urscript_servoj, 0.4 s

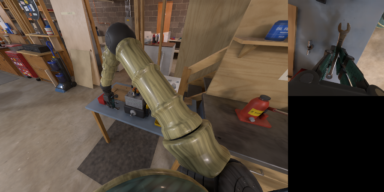R joints 123 -2 7 84 -7 -39 -25, 854 -138 39, 1 0 -100, -59 81 -1, 13. Torso joints 600. Base. Head -32 38. Camera 126 -46 681, 67 -42 -62, -53 -85 0
servoj([2.1491, -0.0421, 0.1161, 1.4716, -0.1275, -0.6727, -0.4357])
rq_move(225)
set_torso([0.600])
set_base([0.000, 0.000, 0.0000])
set_head([-0.5598, 0.6631])

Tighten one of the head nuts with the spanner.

servoj([2.2613, -0.0145, 0.1220, 1.4873, -0.1200, -0.7756, -0.4416])
rq_move(255)
set_head([-0.5574, 0.6622])
